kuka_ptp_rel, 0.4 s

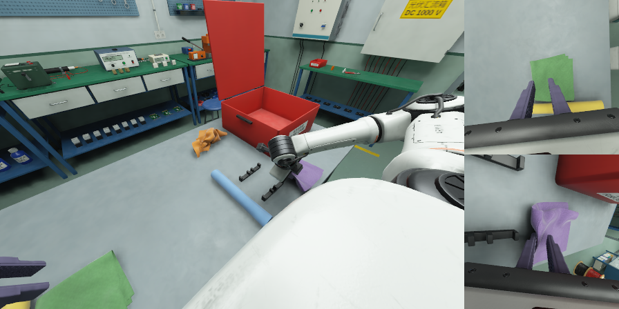R joints 88 90 -114 133 -133 99 49, 277 -512 836, 0 -59 -81, 0 -81 59, 23. L joints 130 49 -122 124 -72 64 -23, 399 163 971, 14 -17 -98, -99 -2 -13, 30. Torso joints 332. Base. Head -42 42. Camera 132 -56 1307, 55 -50 -67, -67 -74 0

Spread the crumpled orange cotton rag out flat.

R: PTP_REL {A1 2.41, A2 -1.00, A3 3.76, A4 3.72, A5 4.88, A6 6.08, A7 0.93}
